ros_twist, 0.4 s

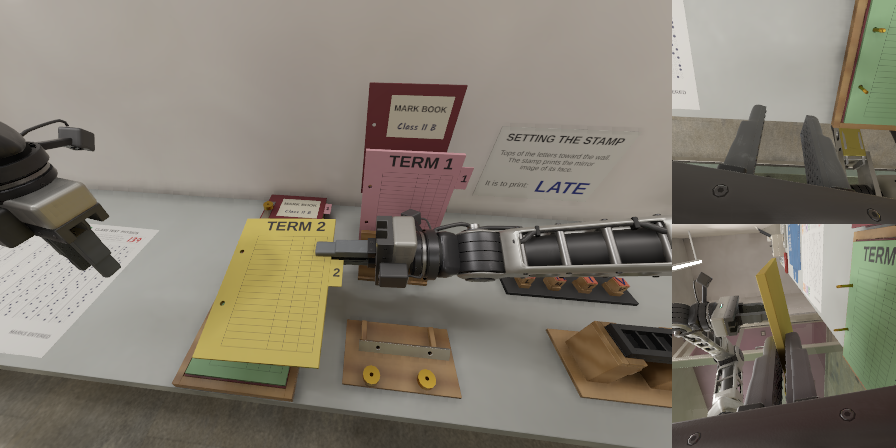R 369 39 150, 3 100 -8, 16 -8 -98, 5. L 315 337 166, 0 0 -100, -21 -98 0, 32. Base. Head 4 42. Camera 124 6 428, 74 5 -67, 7 -100 0

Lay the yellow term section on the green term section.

right_twist: {linear: {x: 0.024, y: 0.109, z: -0.160}, angular: {x: -0.04, y: 0.34, z: -0.02}}
right_gripper: {position: 0.000}
left_twist: {linear: {x: 0.000, y: 0.000, z: 0.000}, angular: {x: 0.00, y: 0.00, z: 0.00}}
left_gripper: {position: 0.032}
cmd_vel: {linear: {x: 0.000, y: 0.000}, angular: {z: 0.000}}
head: {pan: 0.00, tilt: 0.00}
